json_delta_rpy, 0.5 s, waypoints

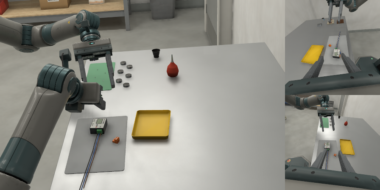R 534 -119 173, 24 72 -65, 95 -30 2, 50. L 559 117 113, 6 -79 -61, -100 -6 -2, 76. Camera 578 -1214 767, 8 88 -47, 99 -13 -7

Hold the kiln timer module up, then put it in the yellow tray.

{"right": {"position": {"x": -4.4, "y": 58.2, "z": -58.0}, "rotation": {"roll": -0.5, "pitch": 0.9, "yaw": 3.7}}, "left": {"position": {"x": -11.8, "y": -59.0, "z": -44.0}, "rotation": {"roll": 2.2, "pitch": 1.2, "yaw": -17.2}}}
